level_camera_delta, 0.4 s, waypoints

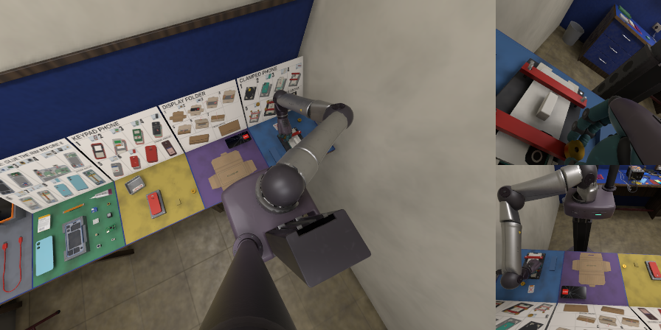R 223 875 523, 2 100 -3, 32 -4 -95, 17, tips 14 31 124, 24 62 125, 6 65 126, -10 43 56, -22 41 51. Base. Camera 932, 0 93 36, 100 0 0

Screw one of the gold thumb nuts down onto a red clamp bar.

R501499501501621500486t502514496i499494498m499491496r500500500l500500500 B500500500
